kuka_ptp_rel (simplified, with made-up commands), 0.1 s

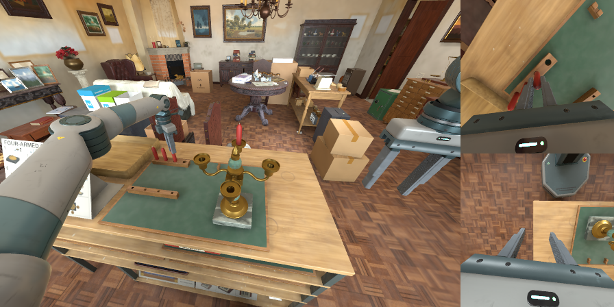R joints 133 70 -107 126 115 -101 70, 418 -377 1147, 0 0 -100, 24 97 0, 66. L joints 93 27 -101 43 -81 85 -29, 807 345 955, 1 1 -100, -70 -71 -1, 19. Torso joints 706. Base. Camera 143 3 1445, 80 3 -60, 4 -100 0

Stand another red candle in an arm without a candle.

R: PTP_REL {A1 0.09, A2 -0.03, A3 0.05, A4 -0.06, A5 0.10, A6 -0.09, A7 0.00}
L: PTP_REL {A1 2.06, A2 0.94, A3 -1.23, A4 4.93, A5 1.27, A6 0.26, A7 1.17}
L: GRIP(13.8)
SET_torso({t1 -0.9})
